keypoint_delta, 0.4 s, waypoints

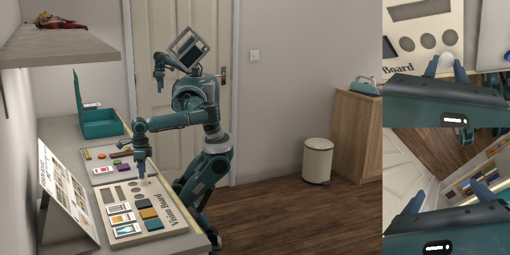R -209 563 2418, 0 100 0, -7 0 -100, 110. L -217 694 1435, 0 100 0, 0 0 100, 37. Base. Camera 767, -1 33 95, 100 2 0

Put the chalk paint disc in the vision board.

R500500500 L500501415506500489493499506 B500500500
